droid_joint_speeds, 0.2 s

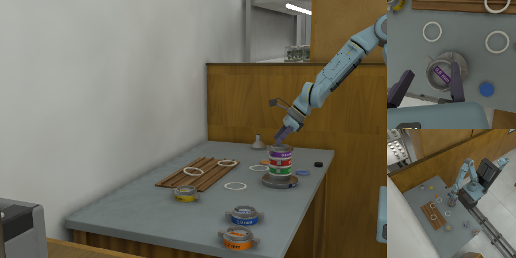R joints 51 20 58 129 104 -7 60, 532 17 168, 61 18 -77, 29 -96 1, 72. Torso joints 426. Base. Camera 182 1540 505, 40 -90 -19, -91 -40 -2

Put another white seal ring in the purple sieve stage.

[-0.14, 0.38, 0.39, -0.37, 0.95, -0.83, -0.47, 0.00, -0.003, 0.000, 0.000, 0.00]
